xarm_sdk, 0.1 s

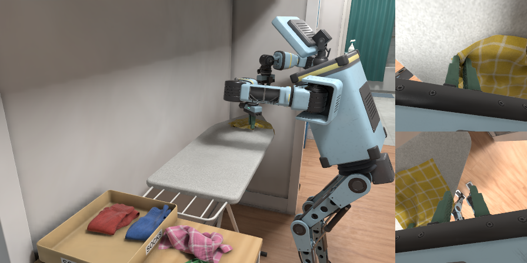R 481 -269 1032, -1 0 -100, -41 -91 0, 33. L 426 36 915, 1 -1 -100, 85 -53 2, 9. Base. Camera -264 1605 1466, 53 -79 -33, -83 -55 -1
right.set_servo_cartesian([480.8, -269.3, 1031.6, 179.9, 0.6, -24.2])
right.set_gripper_position(258)
left.set_servo_cartesian([425.5, 35.7, 915.3, 179.0, 0.4, 57.8])
left.set_gripper_position(68)
base.move(0.0, 0.0, 0.0)

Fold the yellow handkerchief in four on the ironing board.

right.set_servo_cartesian([480.6, -269.4, 1031.2, 179.8, 0.6, -24.2])
left.set_servo_cartesian([422.6, 45.7, 914.3, 179.2, 0.3, 57.7])
left.set_gripper_position(37)
base.move(0.0, 0.1, 0.0)
